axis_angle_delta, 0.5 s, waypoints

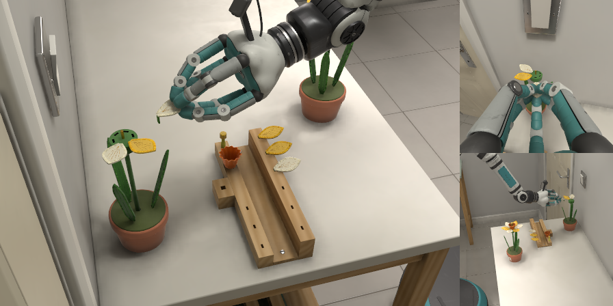R 843 -56 242, 94 17 -29, -12 -64 -76, 4, tips 0 -11 146, 10 -3 146, 7 12 145, -3 5 145, -12 -2 146. Base. Camera 945 543 704, -20 -71 -68, -96 27 0

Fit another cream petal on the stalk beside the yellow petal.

position: 3.3 1.2 -0.1; rotation: -0.09 0.17 -0.98 4.0; gripper: 0.0; thumb: 0.0 0.9 -0.5; index: -1.5 0.5 -0.9; middle: -0.7 -1.3 -0.8; ring: 0.7 -1.0 -0.9; little: 1.6 0.3 -0.9
base: 0.0 0.0 0.0
